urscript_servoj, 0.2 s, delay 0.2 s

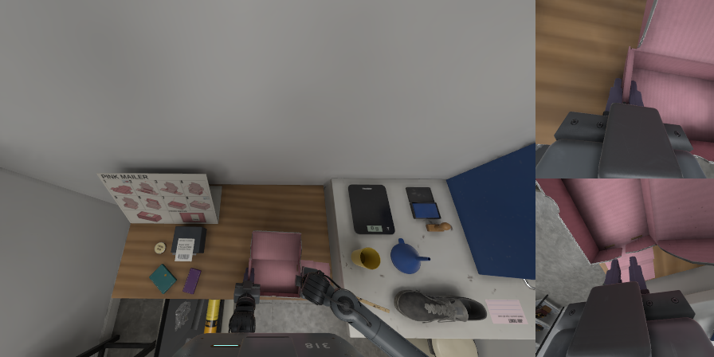R joints -29 34 -42 121 -10 -78 -17, 123 -142 899, 0 0 -100, 98 -18 0, 19. L joints -51 -4 -27 92 26 2 -8, 143 76 835, 69 -2 -72, -5 -100 -3, 13. Torso joints 641. Base. Head 0 69. Camera 216 0 1748, 36 0 -93, 0 -100 0
servoj([-0.5019, 0.5984, -0.7398, 2.1129, -0.1830, -1.3537, -0.2990]) # right
rq_move(204) # right
servoj([-0.8861, -0.0647, -0.4685, 1.6094, 0.4479, 0.0400, -0.1428]) # left
rq_move(219) # left
set_torso([0.641])
set_base([0.000, 0.000, 0.0000])
set_head([-0.0012, 1.2000])

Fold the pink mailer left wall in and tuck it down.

servoj([-0.5904, 0.5879, -0.6569, 2.1556, -0.0875, -1.3468, -0.1877]) # right
rq_move(191) # right
servoj([-0.8910, -0.0243, -0.4370, 1.6248, 0.4318, 0.0312, -0.1185]) # left
rq_move(255) # left
set_base([0.000, 0.000, 0.0002])
set_head([0.0004, 1.2000])
